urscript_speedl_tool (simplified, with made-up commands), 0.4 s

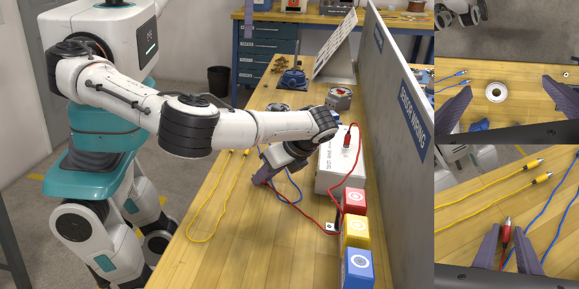R 115 531 801, -34 81 47, 81 0 58, 27. L 104 264 1299, 0 100 0, 7 0 100, 128. Base. Camera 548, 0 48 88, 100 0 0

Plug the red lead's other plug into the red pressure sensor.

right: speedl(in_tool([0.001, 0.000, 0.000, 0.01, 0.00, 0.00]), a=5)
right: rq_move(255)
left: speedl(in_tool([0.000, 0.000, 0.000, 0.00, 0.00, 0.00]), a=5)
left: rq_move(0)
set_base([0.000, 0.000, 0.000])
